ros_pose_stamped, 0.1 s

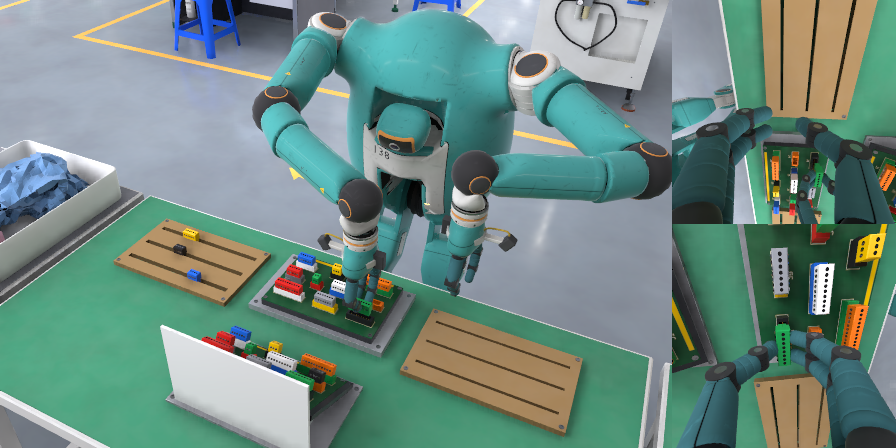R 502 67 82, -7 0 -100, -100 0 7, 9, tips 0 -14 145, 12 13 146, -12 13 147. L 432 229 141, -7 1 -100, 100 -4 -7, 25, tips 0 22 145, 12 -21 146, -12 -21 147. Base. Camera 1302 400 880, -73 -35 -58, -44 90 2
right_pose: {position: {x: 0.5020, y: 0.0670, z: 0.0825}, orientation: {x: 0.705, y: -0.708, z: -0.027, w: 0.026}}
right_gripper: {position: 0.0095}
right_thumb: {thumb_x: 0.0000, thumb_y: -0.0138, thumb_z: 0.1452}
right_index: {index_x: 0.0115, index_y: 0.0128, index_z: 0.1464}
right_middle: {middle_x: -0.0115, middle_y: 0.0128, middle_z: 0.1467}
left_pose: {position: {x: 0.4319, y: 0.2290, z: 0.1414}, orientation: {x: -0.721, y: -0.692, z: 0.022, w: 0.026}}
left_gripper: {position: 0.0253}
left_thumb: {thumb_x: 0.0000, thumb_y: 0.0217, thumb_z: 0.1451}
left_index: {index_x: 0.0115, index_y: -0.0208, index_z: 0.1462}
left_middle: {middle_x: -0.0115, middle_y: -0.0206, middle_z: 0.1465}
base: {forward: 0.0000, left: 0.0000, turn_left: 0.000}

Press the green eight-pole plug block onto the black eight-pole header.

right_pose: {position: {x: 0.5019, y: 0.0668, z: 0.0777}, orientation: {x: 0.706, y: -0.708, z: -0.028, w: 0.027}}
right_gripper: {position: 0.0000}
right_thumb: {thumb_x: 0.0000, thumb_y: 0.0016, thumb_z: 0.1379}
right_index: {index_x: 0.0115, index_y: -0.0001, index_z: 0.1414}
right_middle: {middle_x: -0.0115, middle_y: -0.0012, middle_z: 0.1408}
left_pose: {position: {x: 0.4319, y: 0.2287, z: 0.1411}, orientation: {x: -0.721, y: -0.692, z: 0.022, w: 0.026}}
left_gripper: {position: 0.0251}
left_thumb: {thumb_x: 0.0000, thumb_y: 0.0220, thumb_z: 0.1452}
left_index: {index_x: 0.0115, index_y: -0.0203, index_z: 0.1461}
left_middle: {middle_x: -0.0115, middle_y: -0.0207, middle_z: 0.1465}
